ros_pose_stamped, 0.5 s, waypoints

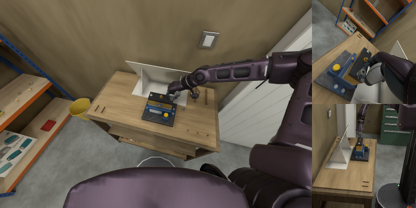R 458 -90 197, 0 0 -100, 31 95 0, 4, tips 13 29 104, 14 54 105, 6 37 55, -8 34 49, -18 34 44. Base. Head 0 57. Camera 121 -2 654, 54 0 -84, 0 -100 0
pose: {position: {x: 0.4576, y: -0.0900, z: 0.1969}, orientation: {x: -0.159, y: -0.987, z: 0.000, w: 0.002}}
gripper: {position: 0.0038}
thumb: {thumb_x: 0.0131, thumb_y: 0.0293, thumb_z: 0.1037}
index: {index_x: 0.0138, index_y: 0.0545, index_z: 0.1050}
middle: {middle_x: 0.0057, middle_y: 0.0370, middle_z: 0.0546}
ring: {ring_x: -0.0084, ring_y: 0.0339, ring_z: 0.0494}
little: {little_x: -0.0181, little_y: 0.0336, little_z: 0.0444}
base: {forward: 0.0000, left: 0.0000, turn_left: 0.000}
head: {pan: 0.001, tilt: 0.997}

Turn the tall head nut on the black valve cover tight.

pose: {position: {x: 0.4566, y: -0.0885, z: 0.1963}, orientation: {x: -0.317, y: -0.948, z: 0.001, w: 0.003}}
gripper: {position: 0.0000}
thumb: {thumb_x: 0.0149, thumb_y: 0.0406, thumb_z: 0.1007}
index: {index_x: 0.0149, index_y: 0.0433, index_z: 0.1015}
middle: {middle_x: 0.0058, middle_y: 0.0380, middle_z: 0.0526}
ring: {ring_x: -0.0085, ring_y: 0.0349, ring_z: 0.0484}
little: {little_x: -0.0181, little_y: 0.0349, little_z: 0.0429}
base: {forward: 0.0000, left: 0.0001, turn_left: 0.000}
head: {pan: -0.001, tilt: 0.997}
